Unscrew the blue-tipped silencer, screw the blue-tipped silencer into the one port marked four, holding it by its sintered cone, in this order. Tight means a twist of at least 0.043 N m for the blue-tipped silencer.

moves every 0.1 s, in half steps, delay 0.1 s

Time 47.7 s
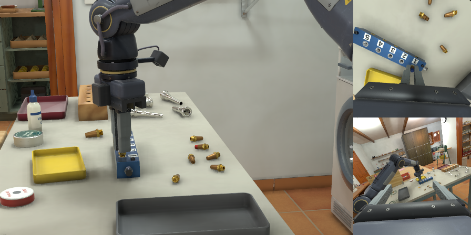C514 R616504478401507509511522597110e701456413 L475579500501600500560500420009e537492461

L499494498500390500500e518518518
L499494498500386500500
L501494497499388503500
L501494497499388503500
L501494497500388500500
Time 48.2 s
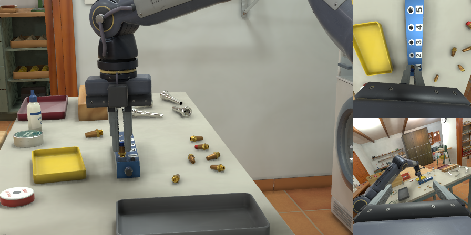C514 R616504478401507509511522597110e701456413 L475579500500600500599500513009e542496466

L501494497500390500500
L501494497500424500500e510516511
hold
hold
hold
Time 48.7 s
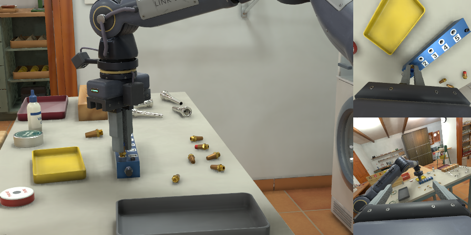C514 R616504478401507509511522597110e701456413 L475579500501600500564499577009e544499468

L501498497500500500500
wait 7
L501498497500500500510
L501498497500500500507
hold
hold
hold
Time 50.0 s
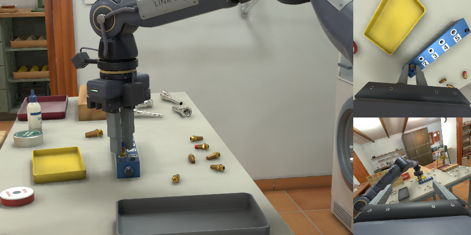C514 R616504478401507509511522597110e701456413 L475578500501600500564499577016e544499468

L502500499504500503500
L502500499504500505500
L502498499504500505500
hold
L499498498
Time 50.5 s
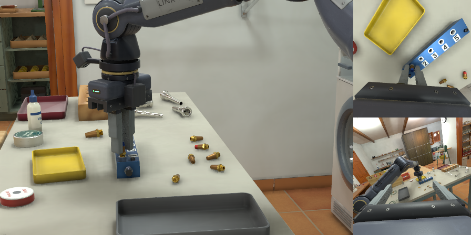C514 R616504478401507509511522597110e701456413 L476579500498600503564499577016e545498468

hold
L499498498500504500500
L502498499498542501500
L502498499497586504500
L499498498499606503500
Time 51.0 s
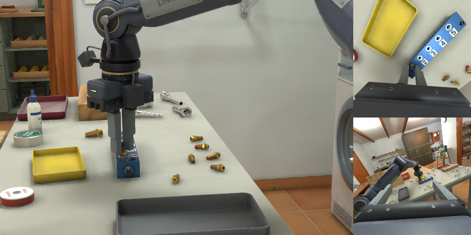C514 R616504478401507509511522597110e701456413 L475579500498600502579500562016e545498468

L499498498499612503500e488486488
L501498497497612504500
L504498498497610504500
L502498499499610503500
L499498498499612503500
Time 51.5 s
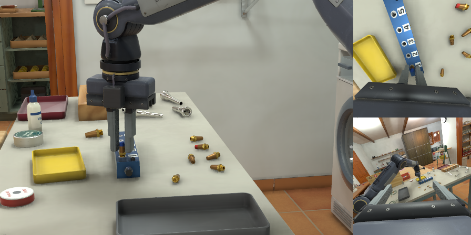C514 R616504478401507509511522597110e701456413 L475579500498600503593503464016e542493464

L499498498497612504500
L502498499497614504500e485490487
L502498499497614504500
L501498497497612504500
L501496497497612504500
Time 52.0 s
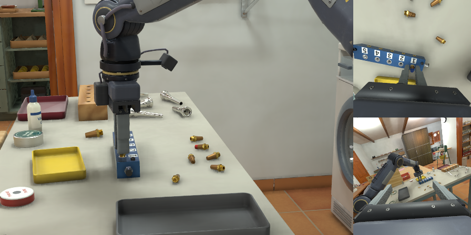C514 R616504478401507509511522597110e701456413 L475579500498600503515503401016e537489459

L501498497497612504500
L502498499496612502500
L501498497496610502500e482496486
L499498498499614503500
L502500499499614503500
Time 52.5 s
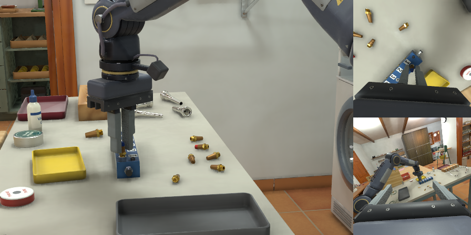C514 R616504478401507509511522597110e701456413 L475579500498600502422500437016e532486454

L502498499497612504500
L501496497497614504500
L501498497497612504500
L501500497497610504500
L502498499499610503500e485502487
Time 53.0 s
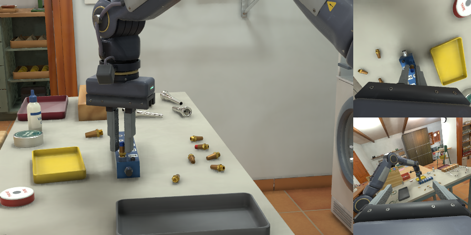C514 R616504478401507509511522597110e701456413 L475579500498600502407497536016e526484449

L502498499499612503500
L501498497497614504500
L499498498497614504500
L500498500497614504500
L502498499499608503500
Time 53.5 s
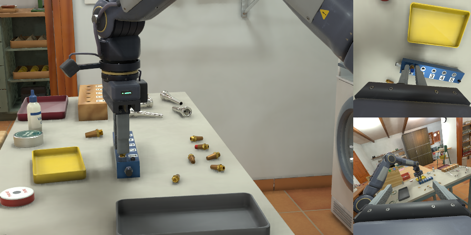C514 R616504478401507509511522597110e701456413 L475579500498600503484497599016e521485444

L502498499499570503500
L501498497500526500500
L501498497500504500500
L502498499500498500484
hold
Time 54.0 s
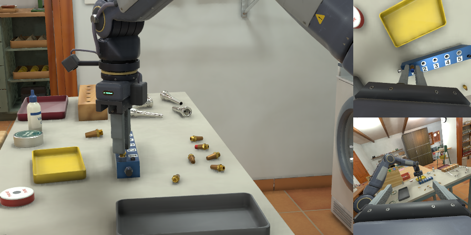C514 R616504478401507509511522597110e701456413 L475579500498600503526498597016e518485442

hold
hold
L501498497
hold
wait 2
L501498497500496500500
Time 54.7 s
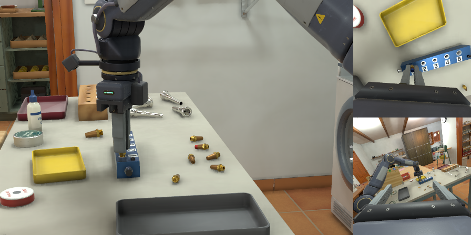C514 R616504478401507509511522597110e701456413 L475579500498600503525498597010e518485442

L501498497502458499500
L501498497502416499500
L502498499501394497500
L502498499503390496500e523500525
L502498499503388496500
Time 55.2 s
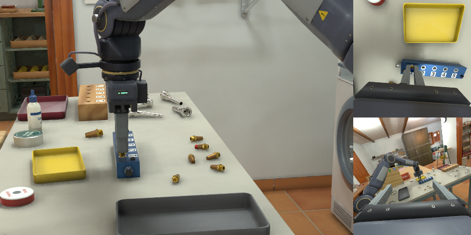C514 R616504478401507509511522597110e701456413 L475579500498600503474497597009e520484444

L502498499503386496500
L502498499503388496500
L502498499503386496500
L500498500501390497500
L500498500501390497500
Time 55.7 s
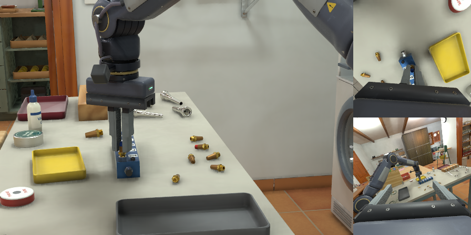C514 R616504478401507509511522597110e701456413 L475579500498600503403498525009e526484449

L500498500504388498500e524504522
L500498500504388498500
L500498500504386498500
L500498500503388496500
L499498498503388496500
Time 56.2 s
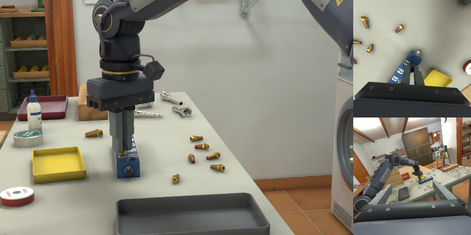C514 R616504478401507509511522597110e701456413 L475578500498600502429500430009e532486454

L499500498504386498500
L499498498504388498500e524514522
L499498498504388498500
L499498498501388497500
L499498498501386497500
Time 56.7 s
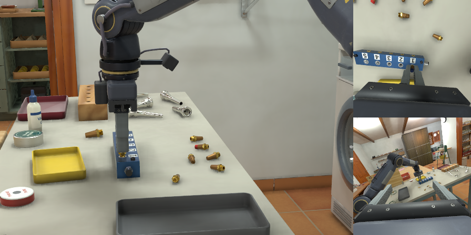C514 R616504478401507509511522597110e701456413 L475578500498600503525503403009e537489459

L499496498504386498500
L499496498504388498500
L499496498504386498500e518518520
L499494498502386499500
L499494498501386497500
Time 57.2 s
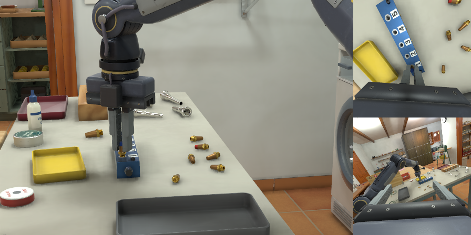C514 R616504478401507509511522597110e701456413 L475578500498600503596502473009e541493464

L501494497503388496500
L501494497504388498500
L501496497502392499500e517520516
L501496497502432499500
L501498497500474500500
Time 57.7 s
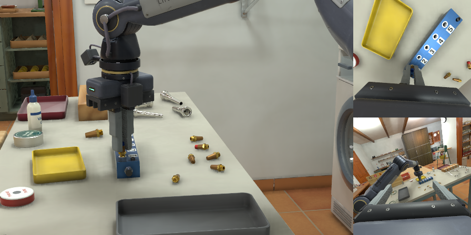C514 R616504478401507509511522597110e701456413 L475578500498600503572499569009e545497467

hold
hold
L502484499
L501472502
L498470519500508500500
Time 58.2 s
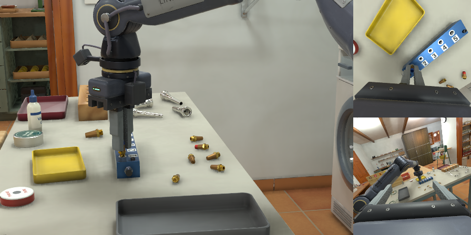C514 R616504478401507509511522597110e701456413 L475577500498600503564499577009e546497468

L496480537500516500500
L493492550500520500500
L492498553500522500500
L492498553500522500500
L492498553500520500500
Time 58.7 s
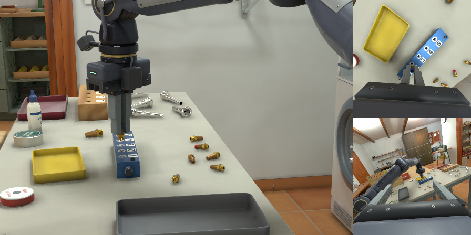C514 R616504478401507509511522597110e701456413 L474573510498600502574500568009e541501468

L492498553501520502500
L493500550501520502500
L497508539502516499500
L498514523502510499500
L501518511
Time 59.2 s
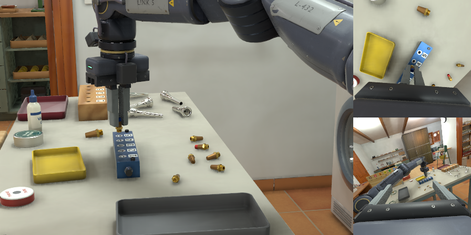C514 R616504478401507509511522597110e701456413 L472573524498600502585501553009e528514467

L502516504500502500500
L502512499
L500508496
L501504497
L501502497
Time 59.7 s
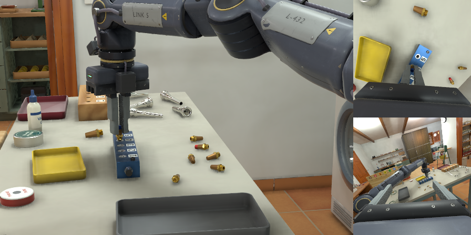C514 R616504478401507509511522597110e701456413 L472578525498600502586500551009e526519466

L501502497
L501502497
hold
hold
hold
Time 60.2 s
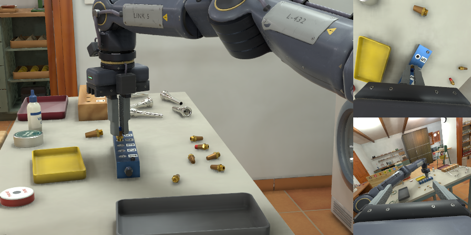C514 R616504478401507509511522597110e701456413 L472578525498600502586500551009e526519466

L501502497501546502500
L501502497499592503500
L501502497497610504500
L501502497497614504500
L499502498497614504500
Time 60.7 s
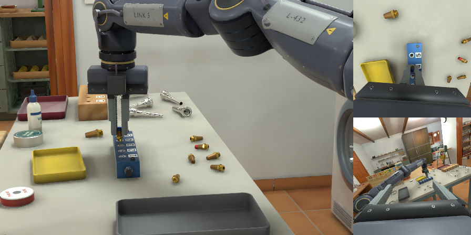C514 R616504478401507509511522597110e701456413 L472578525498600503600502490009e526518466

L499502498497614504500e497508499
L499502498497614504500
L499502498497614504500
L499502498499616503500
L499502498499616503500
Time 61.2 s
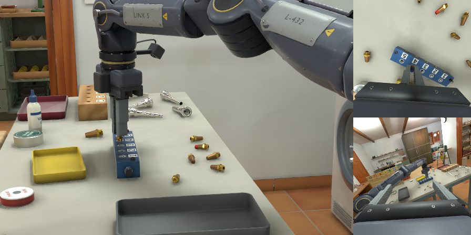C514 R616504478401507509511522597110e701456413 L472578525498600502541503409009e526518466

L499502498498614505500
L499502498498614505500
L499502498497612504500e498508501
L499502498497614504500
L499502498497612504500
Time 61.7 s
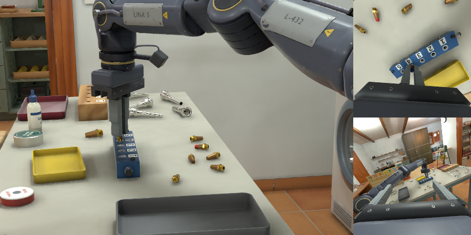C514 R616504478401507509511522597110e701456413 L472578525498600503442501418009e526517466

L499502498497614504500
L499502498497614504500
L499502498499612503500
L500502500499614503500
L500502500498612505500
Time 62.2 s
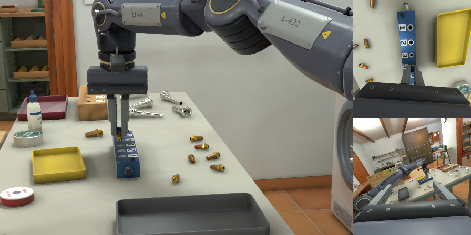C514 R616504478401507509511522597110e701456413 L472578525499600503400498508009e525517465

L500502500498616505500e506502504
L500502500497614504500
L500502500497616504500
L500502500499614503500
L500502500499612503500
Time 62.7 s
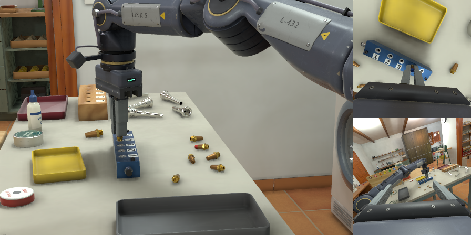C514 R616504478401507509511522597110e701456413 L472578525498600502458497591009e525518465

L502502499499612503500
L501502497500614504500
L501502497499606503500
L501502497499566503500
hold
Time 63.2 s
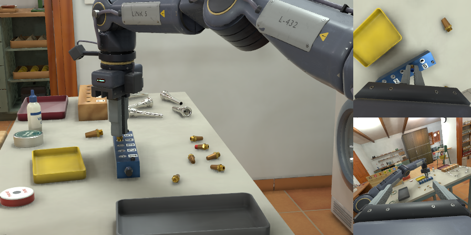C514 R616504478401507509511522597110e701456413 L472578525498600503552498585009e524516465

hold
hold
L501498497
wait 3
L501498497500500500510
L501498497500500500507
hold
hold
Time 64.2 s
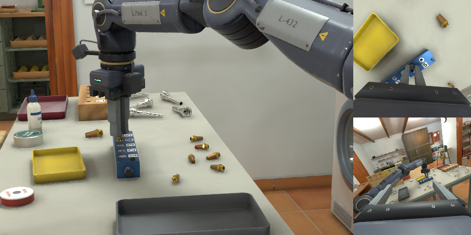C514 R616504478401507509511522597110e701456413 L472578525498600503556498583019e525515464

L502500499500484500500
L502500499502442499500
L502502499501404497500
L502500499503388496500
L501500497503388496500
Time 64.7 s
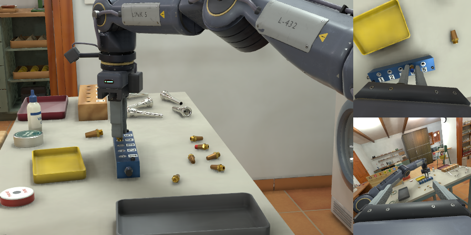C514 R616504478401507509511522597110e701456413 L472579525498600503510498599016e524516465

L503496496503386496500
L503498496501386497500
L501498497501388497500
L501498497503386496500
L501498497503388496500
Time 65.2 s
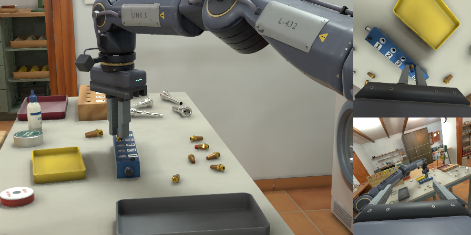C514 R616504478401507509511522597110e701456413 L472579525498600502419497559016e524517465

L504498498503388496500
L503500496503386496500e506506508
L502498499504386498500
L502498499501386497500
L501496497503386496500
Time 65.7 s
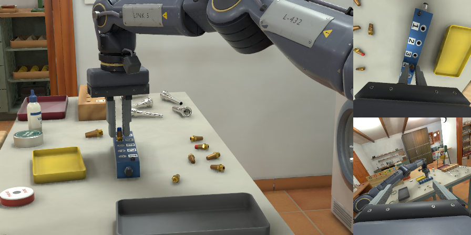C514 R616504478401507509511522597110e701456413 L472579525498600503409499459016e526517466

L500498496503388496500
L504496498503390496500
L501500497503386496500
L501500497503388496500
L501498497503390496500
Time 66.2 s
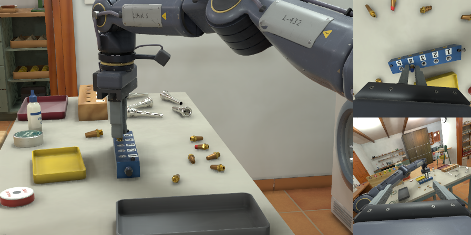C514 R616504478401507509511522597110e701456413 L472579525498600503489503401016e526517466

L501498497501388497500
L501498497501386497500
L501498497504388498500
L502496499504388498500
L504496498503388496500e504508505
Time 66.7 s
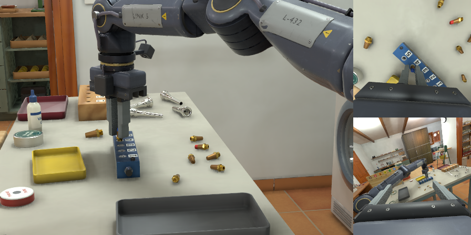C514 R616504478401507509511522597110e701456413 L472579525498600503580503440016e526517466

L501500497503386496500
L501498497503386496500
L501498497503388496500
L501498497502404499500
L502498499500446500500
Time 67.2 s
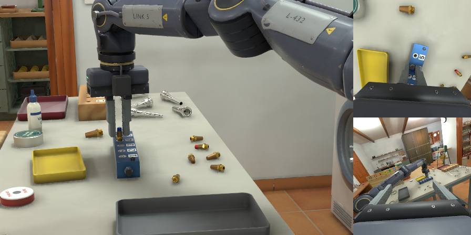C514 R616504478401507509511522597110e701456413 L472579525498600503592500538016e526518466

hold
hold
L501498497502500499484
hold
hold
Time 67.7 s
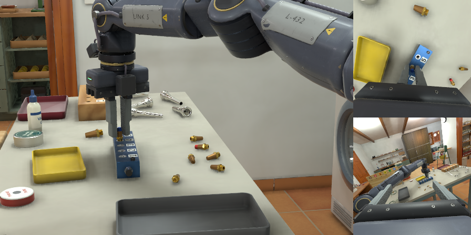C514 R616504478401507509511522597110e701456413 L472579525498600503586500552016e526518466

hold
hold
hold
L501498497499518503500
L501498497499560503500
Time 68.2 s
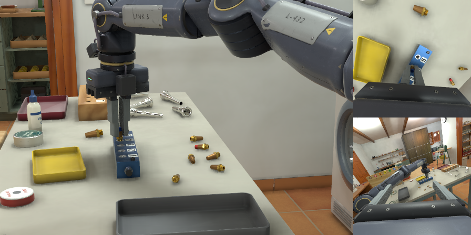C514 R616504478401507509511522597110e701456413 L472579525498600503587500550009e526518466

L501498497499596503500
L501498497497612504500
L501500497497612504500
L500500496497612504500
L500500496497612504500
